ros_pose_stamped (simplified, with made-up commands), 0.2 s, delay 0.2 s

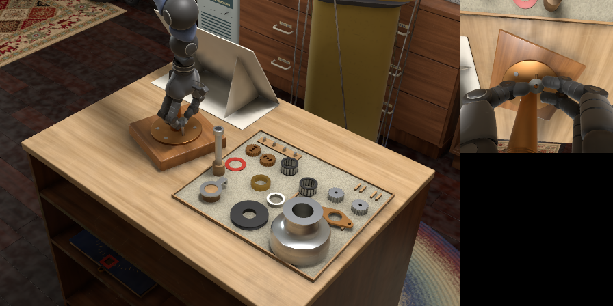R 662 -457 105, -4 -7 -100, 89 -47 0, 18, tips 0 -22 159, 15 18 160, -15 18 160. Base. Camera 2101 -10 1175, -77 -16 -62, -21 98 0
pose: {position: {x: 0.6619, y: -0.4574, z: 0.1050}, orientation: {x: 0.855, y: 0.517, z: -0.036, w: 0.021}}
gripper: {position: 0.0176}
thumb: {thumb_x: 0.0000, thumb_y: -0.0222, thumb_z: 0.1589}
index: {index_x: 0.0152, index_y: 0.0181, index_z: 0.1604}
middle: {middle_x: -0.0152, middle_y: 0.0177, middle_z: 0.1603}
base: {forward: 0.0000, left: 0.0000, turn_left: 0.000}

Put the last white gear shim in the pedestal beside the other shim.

pose: {position: {x: 0.6609, y: -0.4586, z: 0.0976}, orientation: {x: 0.855, y: 0.517, z: -0.035, w: 0.021}}
gripper: {position: 0.0029}
thumb: {thumb_x: 0.0000, thumb_y: -0.0183, thumb_z: 0.1570}
index: {index_x: 0.0152, index_y: 0.0153, index_z: 0.1593}
middle: {middle_x: -0.0152, middle_y: 0.0150, middle_z: 0.1592}
